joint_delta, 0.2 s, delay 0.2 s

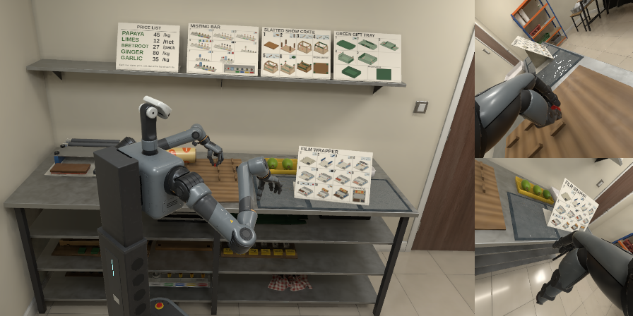R joints 4 60 3 138 48 -88 41, 488 -304 201, 0 0 -100, 100 -1 0, 96, tips 16 -10 123, 29 103 124, 6 104 125, -18 104 121. L joints 35 49 -24 107 71 -72 -11, 606 158 150, 4 -5 -100, -59 80 -6, 7, tips 17 -34 123, 24 -56 125, 6 -59 125, -14 -43 56. Torso joints 676. Base. Camera -794 -1206 1131, 68 59 -43, 67 -74 6

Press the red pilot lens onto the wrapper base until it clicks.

R500500500500500500500499t500500500i500500500m500500500r500500500 L470569591394625467323493t503477491i499512495m500513494r500501500 B500500500
